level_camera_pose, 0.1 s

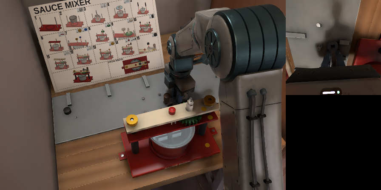R 92 695 562, 0 100 0, 43 0 -91, 17. Camera 1599, -3 77 64, 100 4 0
R523674390500600500543500409017

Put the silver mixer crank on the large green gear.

R523671390500600500544500410000
